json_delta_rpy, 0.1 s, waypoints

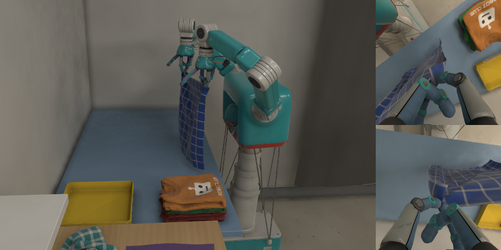R 377 -8 410, 1 0 -100, 64 77 0, 0, tips 0 -3 120, -17 0 79, 0 9 122, -98 0 106. L 331 274 413, -1 0 -100, -18 98 0, 0, tips 0 3 119, -17 0 79, 0 -9 123, -98 0 106. Base. Camera 592 1574 786, -14 -91 -38, -99 13 4

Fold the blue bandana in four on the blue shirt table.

{"right": {"position": {"x": 0.6, "y": -0.4, "z": -0.3}, "rotation": {"roll": 0.1, "pitch": -0.1, "yaw": 0.4}, "thumb": {"thumb_x": 0.0, "thumb_y": 3.3, "thumb_z": -2.0}, "index": {"index_x": -0.1, "index_y": 0.0, "index_z": 0.6}, "middle": {"middle_x": 0.0, "middle_y": -8.0, "middle_z": -4.2}, "ring": {"ring_x": 0.3, "ring_y": 0.0, "ring_z": -0.1}}, "left": {"position": {"x": 0.3, "y": 0.1, "z": 0.0}, "rotation": {"roll": 0.0, "pitch": -0.3, "yaw": 0.0}, "thumb": {"thumb_x": 0.0, "thumb_y": -2.2, "thumb_z": -1.1}, "index": {"index_x": -0.2, "index_y": 0.0, "index_z": 0.1}, "middle": {"middle_x": 0.0, "middle_y": 7.7, "middle_z": -4.2}, "ring": {"ring_x": -0.2, "ring_y": 0.0, "ring_z": -0.2}}, "base": {"forward": -0.3, "left": 0.1, "turn_left": 0.0}}
